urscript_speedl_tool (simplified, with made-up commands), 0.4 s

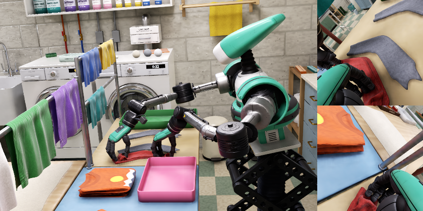R -213 652 1448, 0 100 -1, -90 0 -43, 31, tips 15 23 124, 21 69 126, 4 68 126, -13 72 122, -29 73 110. L -17 652 1440, 0 100 0, 86 0 -52, 37, tips 15 -21 125, 21 -72 127, 4 -74 127, -13 -72 123, -29 -76 111. Base. Camera 675, -2 29 96, 100 8 0

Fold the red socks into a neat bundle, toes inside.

right: speedl(in_tool([0.000, 0.010, -0.001, 0.00, 0.00, 0.00]), a=5)
right: rq_move(135)
right: set_thumb([0.000, 0.000, 0.000])
right: set_index([0.000, 0.004, -0.001])
right: set_middle([0.000, 0.014, -0.001])
right: set_ring([0.000, 0.000, 0.000])
right: set_little([0.003, 0.009, -0.001])
left: speedl(in_tool([0.000, 0.014, 0.000, 0.00, 0.00, 0.00]), a=5)
left: rq_move(118)
left: set_thumb([0.000, 0.000, 0.000])
left: set_index([-0.001, -0.002, 0.000])
left: set_middle([-0.001, 0.003, -0.002])
left: set_ring([0.000, -0.012, -0.001])
left: set_little([0.002, -0.005, -0.002])
set_base([0.000, 0.000, 0.000])
